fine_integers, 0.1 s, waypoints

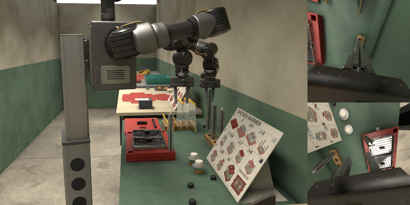R 393 -40 297, 0 0 -100, -98 21 0, 45. L 656 158 253, 0 1 -100, 98 -21 0, 24. Base. Camera -159 -1307 566, 30 93 -20, 95 -31 0
39294,-3950,29735,-19701,24470,67,4490,65575,15798,25329,-24395,-19727,-75,2388,0,0,0

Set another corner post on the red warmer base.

46049,-4070,27359,-19689,24452,-32,4490,60205,18232,29296,-24530,-19602,-46,29,-3,0,-3
